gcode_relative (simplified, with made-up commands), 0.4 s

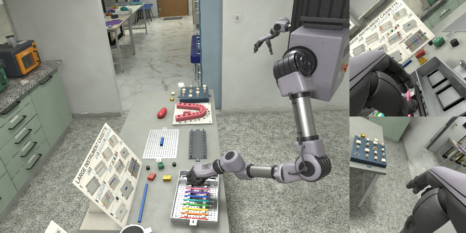R 488 -630 332, 0 0 -100, 100 0 0, 96, tips 15 -12 123, 26 105 124, 5 106 125, -16 106 122, -40 102 103. L 334 437 44, 32 19 -93, -81 -46 -37, 20, tips 14 -29 124, 22 -64 125, 5 -64 125, -11 -40 66, -27 -37 59. Base. Camera -238 1195 946, 57 -65 -50, -78 -62 -8

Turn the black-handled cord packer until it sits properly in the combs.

T2 G91 G1 X0.4 Y-0.5 Z1.2 A0.0 B0.0 C0.0 S19.3
T2 M100 (thumb) 2.0 -0.4 -0.3
